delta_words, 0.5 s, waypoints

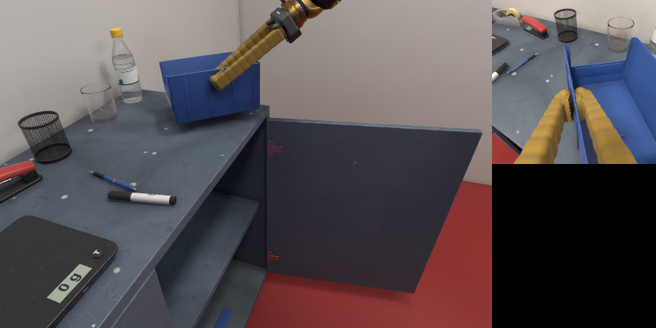R -77 281 778, -79 57 -20, -27 -4 96, 2. Camera 1213, -2 57 82, 100 4 0

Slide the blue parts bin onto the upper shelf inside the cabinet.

R right 4 up 17 near 2 ccw 1 close 2
